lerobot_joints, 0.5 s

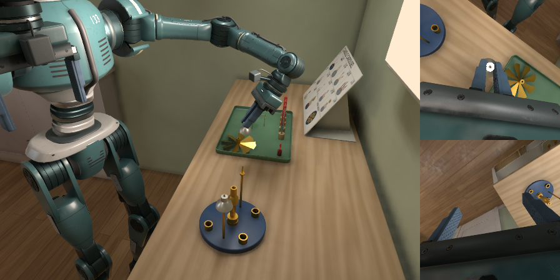R joints 129 56 -100 115 -61 101 -120, 362 -229 404, 0 0 -100, 0 100 0, 110. L joints 81 47 -91 68 118 -98 63, 468 277 178, -43 -38 -82, -67 74 0, 14. Torso joints 493. Base. Camera 815 -423 598, -48 70 -53, 83 56 -1
{"right_j1.pos": 128.8, "right_j2.pos": 55.7, "right_j3.pos": -100.0, "right_j4.pos": 115.0, "right_j5.pos": -60.9, "right_j6.pos": 100.9, "right_j7.pos": -119.8, "right_grip.pos": 100, "left_j1.pos": 81.5, "left_j2.pos": 47.3, "left_j3.pos": -90.9, "left_j4.pos": 67.8, "left_j5.pos": 118.1, "left_j6.pos": -97.9, "left_j7.pos": 62.6, "left_grip.pos": 12, "t1.pos": 493.4, "forward.pos": 0.0, "left.pos": 0.0, "turn_left.pos": 0.0}

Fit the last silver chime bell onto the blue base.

{"right_j1.pos": 128.7, "right_j2.pos": 55.8, "right_j3.pos": -100.1, "right_j4.pos": 115.1, "right_j5.pos": -61.0, "right_j6.pos": 100.8, "right_j7.pos": -119.8, "right_grip.pos": 100, "left_j1.pos": 83.7, "left_j2.pos": 35.1, "left_j3.pos": -88.6, "left_j4.pos": 63.6, "left_j5.pos": 121.0, "left_j6.pos": -88.4, "left_j7.pos": 85.2, "left_grip.pos": 0, "t1.pos": 494.4, "forward.pos": 0.0, "left.pos": -0.1, "turn_left.pos": 0.0}
